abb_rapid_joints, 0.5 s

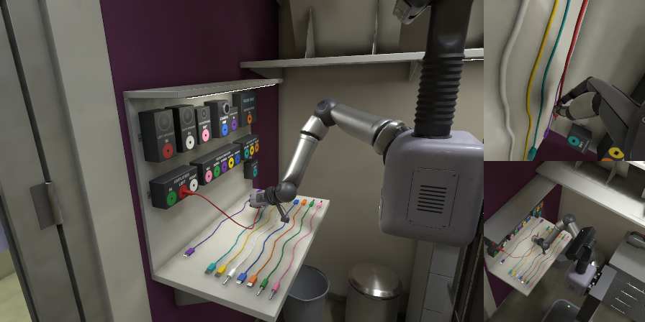R joints 113 33 23 110 21 65 -102, 538 -261 34, 27 -74 -62, 94 34 0, 0, tips 11 31 105, 14 45 106, 5 37 56, -8 35 50. Torso joints 804. Base. Camera 143 675 534, 42 -86 -30, -90 -43 -4
MoveAbsJ [112.9,33.2,22.6,110.1,20.7,65.3,-102.1], vmax, fine, tool0;
g_MoveTo 0.0;
Set_thumb [10.7,30.9,105.3];
Set_index [13.6,45.2,106.0];
Set_middle [5.5,36.9,55.6];
Set_ring [-8.4,34.5,49.9];
Set_torso [803.7];
Set_base [0.0,0.0,0.0];

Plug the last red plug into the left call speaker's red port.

MoveAbsJ [121.7,34.8,23.5,117.1,23.0,65.2,-106.1], vmax, fine, tool0;
Set_thumb [13.7,41.9,102.3];
Set_index [15.6,36.2,103.0];
Set_middle [5.5,37.3,55.4];
Set_ring [-8.4,34.8,49.9];
Set_torso [802.5];
Set_base [-0.1,0.0,0.0];
